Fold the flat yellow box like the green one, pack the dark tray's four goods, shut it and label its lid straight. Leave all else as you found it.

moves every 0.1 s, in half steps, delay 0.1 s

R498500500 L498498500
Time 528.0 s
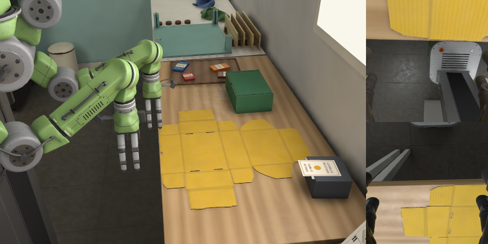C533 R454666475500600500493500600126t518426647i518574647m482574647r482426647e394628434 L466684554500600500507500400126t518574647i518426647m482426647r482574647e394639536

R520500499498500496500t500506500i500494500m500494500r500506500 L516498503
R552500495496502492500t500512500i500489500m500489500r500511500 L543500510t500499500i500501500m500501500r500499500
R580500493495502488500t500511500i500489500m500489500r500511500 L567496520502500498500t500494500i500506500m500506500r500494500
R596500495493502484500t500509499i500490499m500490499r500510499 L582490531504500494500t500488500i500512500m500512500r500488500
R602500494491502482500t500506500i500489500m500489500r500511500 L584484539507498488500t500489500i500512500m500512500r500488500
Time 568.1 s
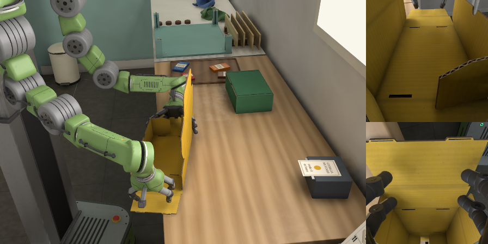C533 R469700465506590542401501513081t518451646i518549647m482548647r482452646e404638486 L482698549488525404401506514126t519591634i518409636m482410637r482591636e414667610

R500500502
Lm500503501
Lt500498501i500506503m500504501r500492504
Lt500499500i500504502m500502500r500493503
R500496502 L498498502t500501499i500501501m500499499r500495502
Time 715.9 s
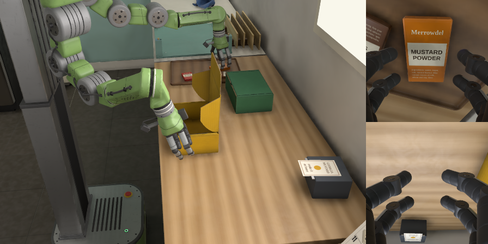C533 R494674486534594503492500600035t518475646i518526647m482525646r482474647e420643534 L544700699509600504461500592070t518543647i518457647m482457647r482543647e466625672

hold
hold
Lt500497500i500503500m500502499r500497500
Lt500495500i500505500m500505499r500495500
Lt500495500m500505500
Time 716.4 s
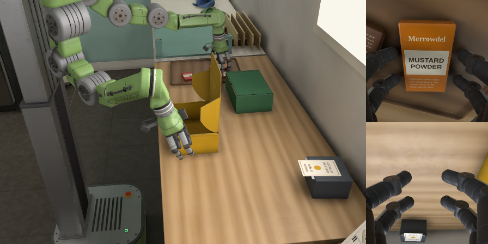C533 R494674486534594503492500600035t518475646i518526647m482525646r482474647e420643534 L544703699509599504461500592069t518543647i518457646m482458647r482543647e466626672

Lt500495500i500505500m500505500r500495500
Lt500495500i500505500m500505500r500495500
Lt500495500i500505500m500505500r500495500
Lt500495500i500505500m500505500r500495500
Lt500495500i500505500m500500501r500495500
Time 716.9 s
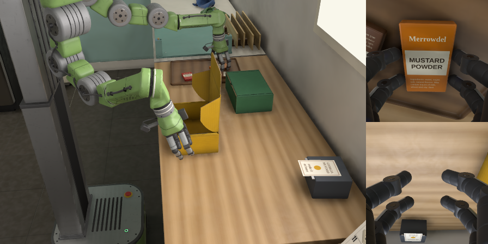C533 R494674486534594503492500600035t518475646i518526647m482525646r482474647e420643534 L544703699509599504461500592057t518535647i518461646m482465646r482536647e466626672

Lt500500499r500500499
Lt500499500i500501501m500502500r500499500
Lt500495499i500506500m500509498r500494499
Lt500491499i500511499m500513497r500487498
Lt500489498i500514498m500515497r500484497
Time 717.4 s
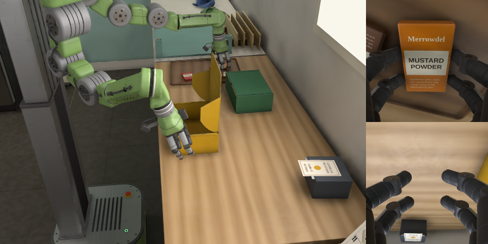C533 R494674486534594503492500600035t518475646i518526647m482525646r482474647e420643534 L544703699509599504461500592053t518533647i518464646m482465647r482534647e466626672

hold
Lm500515497r500486497
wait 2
L496466500
L494432496
L485412477500504498500
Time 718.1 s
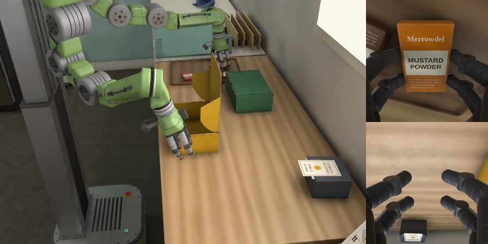C533 R494674486534594503492500600035t518475646i518526647m482525646r482474647e420643534 L544699699509599504461500592051t518532647i518465646m482465647r482533647e465626672

L467414452500508500500e466514472
L454426433500510500500
L447444421500512500500
L443466413500510502500
L441482409498508502500
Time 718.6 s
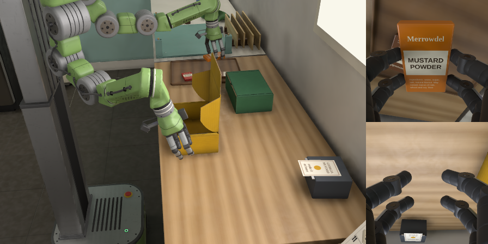C533 R494674486534594503492500600035t518475646i518526647m482525646r482474647e420642534 L534681683511599504469500595051t518532647i518465646m482465647r482533647e454631664

L439494407498506502500
L439498407498506502500
L439498407498506502500
L439498407498506502500
L439498407500506502500
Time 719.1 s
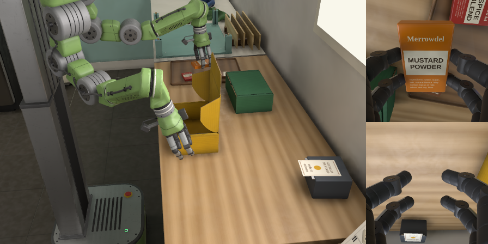C533 R494674486534594503492500600035t518475646i518526647m482525646r482474647e420642534 L518680659511599503474500597051t518532647i518465646m482465647r482533647e438637653

L439498407500506502500
L439498405498506502500
L439498407498506500500
L439498407498506500500
L439498407498506502500e461504482
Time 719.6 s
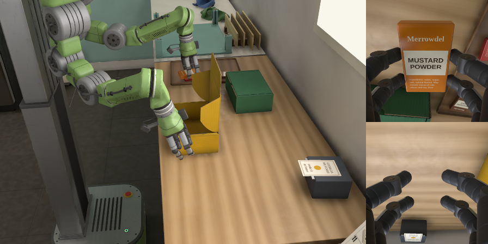C533 R494674486534594503492500600035t518475646i518526647m482525646r482474647e420642534 L502680634511599503480499598051t518532647i518465646m482465647r482533647e423639645

L441498405498506502500e471508482
Re502500500 L446498403498506502500e481510481
L458496398498506500500e493500476
L470496394498506500500e504492470
L484496391498508502500e520488461
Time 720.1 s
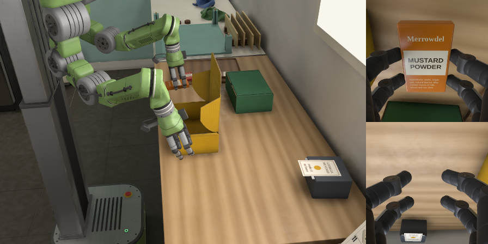C533 R494674486534594503492500600035t518475646i518526647m482525646r482474647e420642534 L489679608511599502485499599051t518532647i518465646m482465647r482533647e416640640

L496498392498508502500e531484454
L510496393498506500500
L524498396498506500500
L538498400
L549498407498502498500
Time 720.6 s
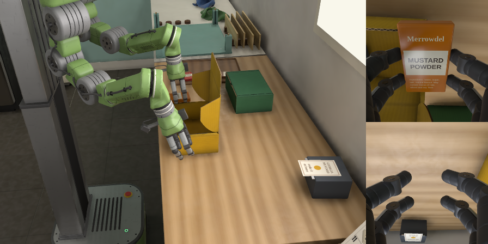C533 R494674486534594503492500600035t518475646i518526647m482525646r482474647e420642534 L493680576509600502491499600051t518532647i518465646m482465647r482533647e428634623

L551498417498502498500
L546500431
L526498460
L507496490
hold
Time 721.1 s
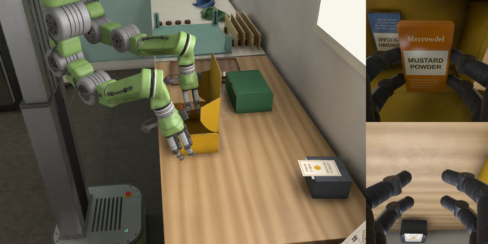C533 R494674486534594503492500600035t518475646i518526647m482525646r482474647e420642534 L502680561509600502491499600051t518532647i518465646m482465647r482533647e438628611

L498496504498502498500
hold
hold
hold
hold
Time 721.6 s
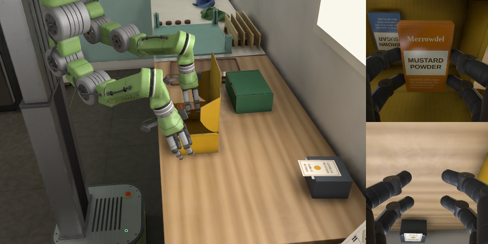C533 R494674486534594503492500600035t518475646i518526647m482525646r482474647e420642534 L502680562510599501492500600051t518532647i518465646m482465647r482533647e438629612

L498498502t500491498i500514497
L498498504
hold
hold
hold
L502524502
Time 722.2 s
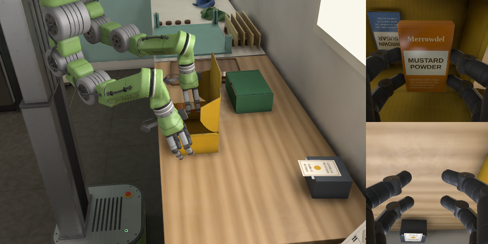C533 R494674486534594503492500600035t518475646i518526647m482525646r482474647e420642534 L502680562510599501492500600051t518532647i518465646m482466647r482533647e438629612

L504550502
L504568504
L504572504
L502566504
L502552502
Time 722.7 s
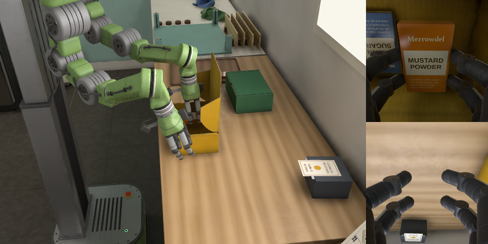C533 R494674486534594503492500600035t518475646i518526647m482525646r482474647e420642534 L504694562510600501492500600051t518532647i518465646m482466647r482533647e439634612

L500540502
L498532502t500493498i500510498m500511498r500490498
L496518502t500498500i500504500m500504500r500497500
Lt500501500i500499500m500499500r500501500
Lt500501500r500501500
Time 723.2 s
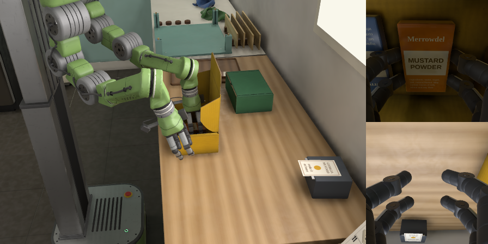C533 R494674486534594503492500600035t518475646i518526647m482525646r482474647e420642534 L505704562510599501492500600052t518533647i518465646m482465647r482533647e439637612

Lt500501500i500498500m500498500r500501500
Lt500502500i500497500m500498500r500502500
Lt500507500i500494500m500495500r500505500
Lt500508500i500493501m500496500
Lt500507500i500492501m500498500
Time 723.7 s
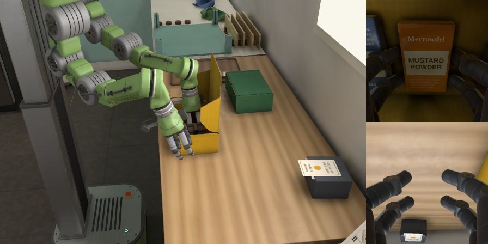C533 R494674486534594503492500600035t518475646i518526647m482525646r482474647e420642534 L504704562510599501492500600057t518536647i518463646m482462647r482536647e439637612

Lt500503500i500493501
L498502502t500499500i500493500
Li500498500
Lt500497500i500505500m500505500r500495500
Lt500493499i500512499m500511498r500490498
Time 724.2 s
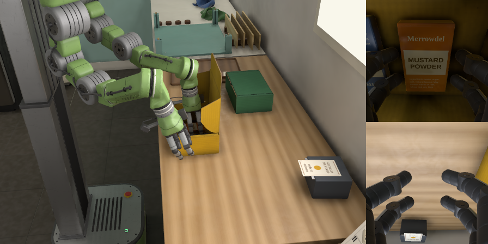C533 R494674486534594503492500600035t518475646i518526647m482525646r482474647e420642534 L505704562510599501492500600067t518541647i518458646m482460647r482539647e439637612

Lt500491499i500515499m500513498r500488498
Lt500502500i500499500m500496500r500505500
Lm500493501r500507501
Lt500506501i500493501m500492501r500507501
Lt500504500i500493501m500497500r500503500
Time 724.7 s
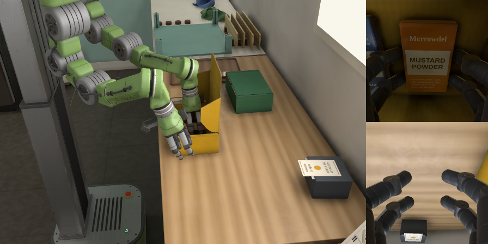C533 R494674486534594503492500600035t518475646i518526647m482525646r482474647e420642534 L505704562510600501492500600058t518538646i518464646m482463647r482538646e439637612

Lr500500499
L492484500t500505500i500491501m500498500r500502500
L486452501t500504500i500490501
L480420499t500502500i500497500
L474402501t500499500i500502500r500501500
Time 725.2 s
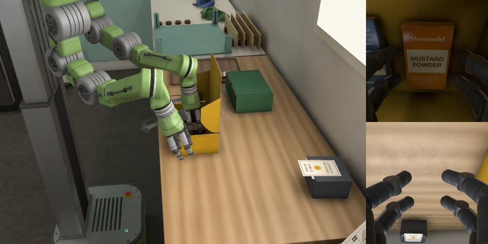C533 R494674486534594503492500600035t518475646i518526647m482525646r482474647e420642534 L503700562510599501492500600073t518544647i518455647m482458647r482542647e438636612

L469406516
L462426542i500502500e474494528
L458454569500502502500
L457478589
L460492598502504500500
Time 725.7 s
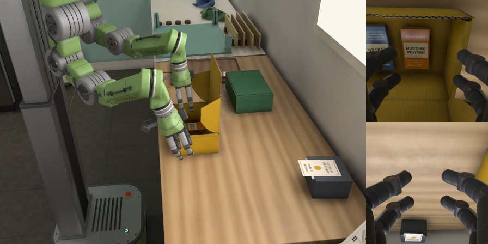C533 R494674486534594503492500600035t518475646i518526647m482525646r482474647e420642534 L495680569511599500493501600071t518543647i518456647m482457647r482543647e431634619

L464498604502504500500
L474500606502506502500
L484502607502506502500
L496502608502506502500
L512502607502506502500
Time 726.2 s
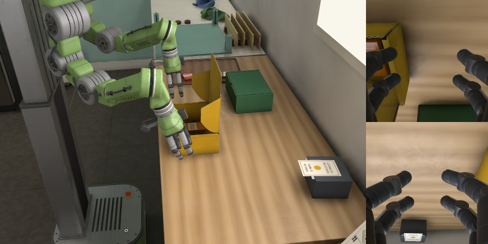C533 R494674486534594503492500600035t518475646i518526647m482525646r482474647e420642534 L487679596511599500498501600071t518543647i518456647m482457647r482543647e418639636

L530502602502506500500
L547500593502506500500
Re500498500 L561500587e543508512
L569498582500502500500
L571498580500502500500
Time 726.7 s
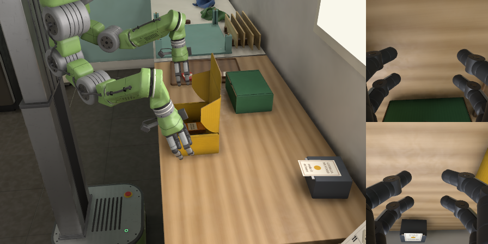C533 R494674486534594503492500600035t518475646i518526647m482525646r482474647e420642534 L497679622510600500503500600071t518543647i518456647m482457647r482543647e420641642

L573496578502504498500
L573496578
L571496578502502498500
L571498578500502498500
L573498578500502498500
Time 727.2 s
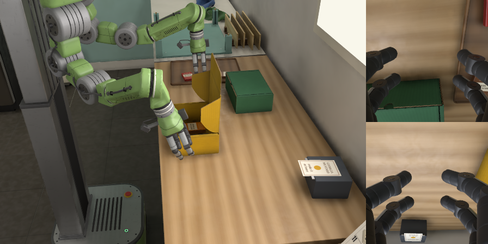C533 R494674486534594503492500600035t518475646i518526647m482525646r482474647e420642534 L517679643509600499506500600071t518543647i518456647m482457647r482543647e437638647

L573496578502502498500
L573496578502504498500
L572502576
L570510576
L564522570502502496500
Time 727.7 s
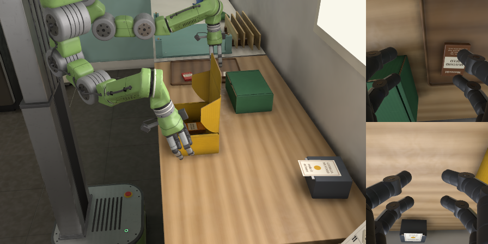C533 R494674486534594503492500600035t518475646i518526647m482525646r482474647e420642534 L536679663509600499509501600071t518543647i518456647m482457647r482543647e455631656

L553534559
L534532538
L515516517
hold
hold
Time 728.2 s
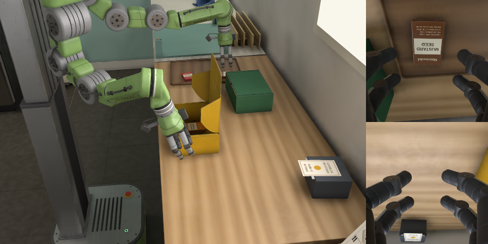C533 R494674486534594503492500600035t518475646i518526647m482525646r482474647e420642534 L549686676510600499510500600071t518543647i518456647m482457647r482543647e466625662

hold
hold
Re504508496 L498520500e502496500
L496542500t500499500i500501500
L494554502500498500500
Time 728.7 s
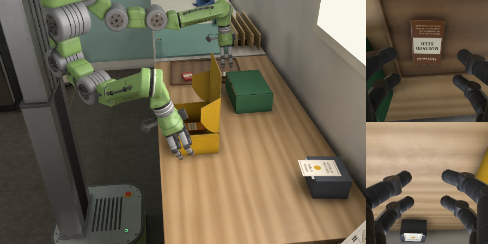C533 R494674486534594503492500600035t518475646i518526647m482525646r482474647e420642534 L549688676510599499509500600071t518543647i518456647m482457647r482543647e466625662

L494556502
L494554502
L494546502
L496526502
hold
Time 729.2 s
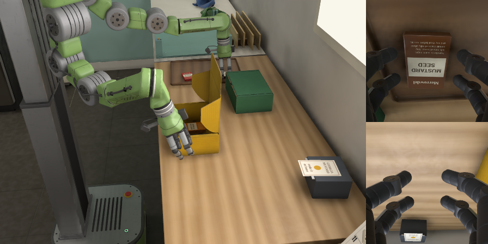C533 R494674486534594503492500600035t518475646i518526647m482525646r482474647e420643534 L548703677510600499508500600069t518543647i518457647m482457647r482543647e466629663

hold
Lt500497500i500503500m500503500r500497500
Lt500495500i500505500m500505500r500495500
Lt500495500
Lt500495500i500505500m500505500r500495500
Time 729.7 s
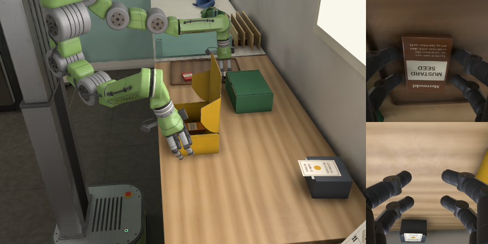C533 R494674486534594503492500600035t518475646i518526647m482525646r482474647e420643534 L548703677510599499509500600065t518539647i518458647m482460647r482540647e466629663

Lt500495500i500505500m500505500r500495500
Lt500495500i500505500m500505500r500495500
Lt500495500i500505500m500505500r500495500
Lt500498500i500505500m500501500r500495500
Lt500501500i500505500r500499500
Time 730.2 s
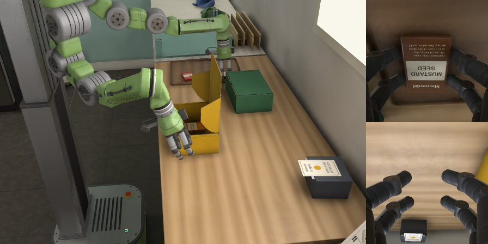C533 R494674486534594503492500600035t518475646i518526647m482525646r482474647e420643534 L548703677510599499508500600055t518533647i518461647m482465647r482534647e466629663

Lt500501500i500505500
Li500505500
Li500505500
Li500505500
Li500505500
Lt500497499i500504499m500504499r500496499
Lt500493499i500509499m500510498r500490498
Lt500489498i500514498m500515497r500485497
Li500515498r500485497
hold
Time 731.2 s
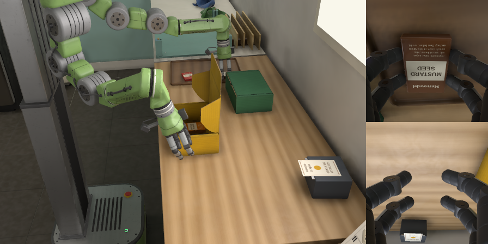C533 R494674486534594503492500600035t518475646i518526647m482525646r482474647e420643534 L548703677510599499508500600050t518531647i518465646m482466647r482532646e466629663

Li500514498r500487497
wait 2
L496470500e498504498
L494436496e490500497
L483416481500498498500e483506489
L464416464500496500500
L447428447500494500500
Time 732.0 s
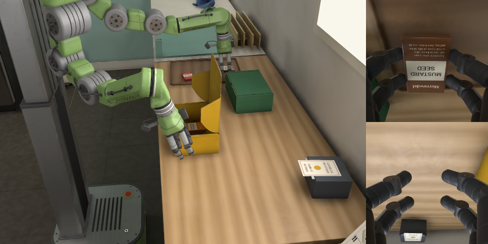C533 R494674486534594503492500600035t518475646i518526647m482525646r482474647e420642534 L547693675511599499508500600049t518531647i518466646m482466647r482532646e463630661

L440442433500494500500
L434462428498496502500
L430480424498496502500
L427492422498496502500
L427496422
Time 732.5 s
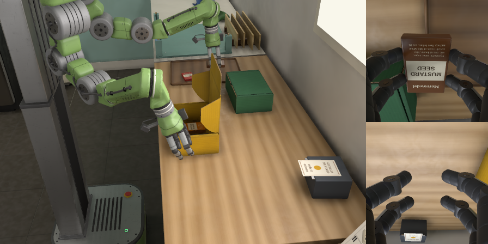C533 R494674486534594503492500600035t518475646i518526647m482525646r482474647e420642534 L531680658511599500503500600049t518531647i518466646m482466647r482532646e449637653

L428498424500498502500
L427498422500496502500
L427498422498496502500
L427498422498496502500
L427500422
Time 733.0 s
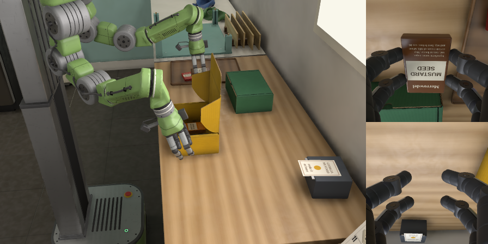C533 R494674486534594503492500600035t518475646i518526647m482525646r482474647e420642534 L512680637511599501500499600049t518531647i518466646m482466647r482532646e432641645

L427500422498498502500
L429498420498496502500
L433498418
L445498411498496502500
L457498406
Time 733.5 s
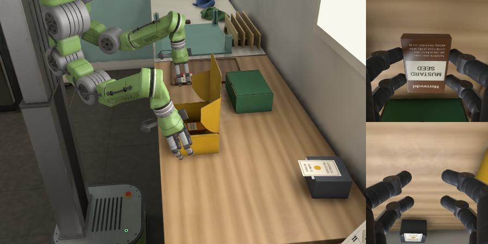C533 R494674486534594503492500600035t518475646i518526647m482525646r482474647e420642534 L494680616511599501497499600049t518531647i518466646m482466647r482532646e418642641

L472496399498496500500
L488496397
L498496398500498500500
L506496397498496500500
L514496397
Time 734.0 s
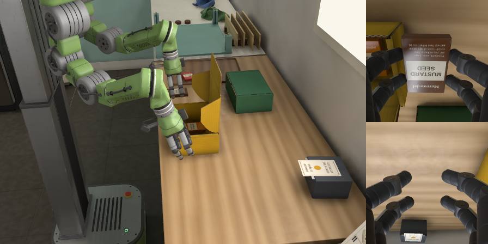C533 R494674486534594503492500600035t518475646i518526647m482525646r482474647e420642534 L488680589510599502493499600049t518531647i518466646m482466647r482532646e421638631

L520498401
L526498402e546478431
Re502502498 L530500402e550478427
L532500402
L531498404498500498500
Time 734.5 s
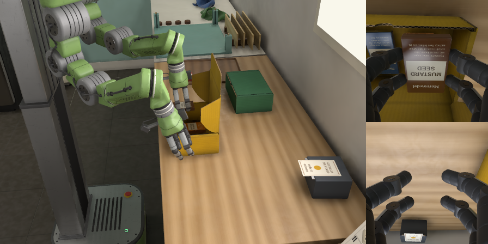C533 R494674486534594503492500600035t518475646i518526647m482525646r482474647e420643534 L494680562510600502492499600049t518531647i518466646m482466647r482532646e433631613

L527498412
L524498427498500498500
L514498459
L503496488
L498498502
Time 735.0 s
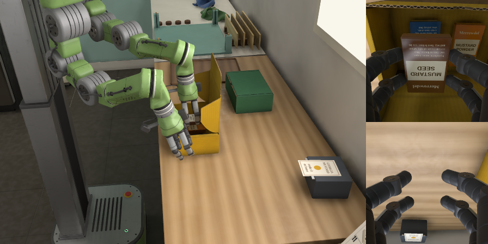C533 R494674486534594503492500600035t518475646i518526647m482525646r482474647e420642534 L501680541510600502491499600049t518531647i518466646m482466647r482532646e443620597

hold
hold
hold
L502530502
L506560504
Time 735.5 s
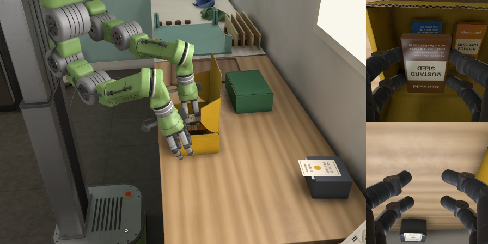C533 R494674486534594503492500600035t518475646i518526647m482525646r482474647e420642534 L501680541510599501491500600049t518531647i518466646m482466647r482532646e442621598

L506574506
L506568504
L504558504
L500544502t500493498i500511498m500511498r500490498
L498522502t500498500i500504500m500504500r500497500
